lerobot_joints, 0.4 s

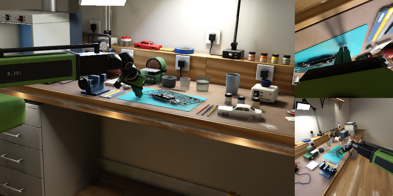R joints -64 104 29 -56 -30, 292 737 24, -11 68 -72, -98 2 17, 5. Torso joints 509. Camera 1092 -702 470, -45 85 -27, 88 47 3
{"j1.pos": -64.3, "j2.pos": 104.0, "j3.pos": 28.9, "j4.pos": -55.6, "j5.pos": -29.8, "grip.pos": 4, "t1.pos": 509.3}

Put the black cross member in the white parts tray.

{"j1.pos": -64.3, "j2.pos": 104.4, "j3.pos": 28.8, "j4.pos": -55.7, "j5.pos": -29.8, "grip.pos": 6, "t1.pos": 546.9}
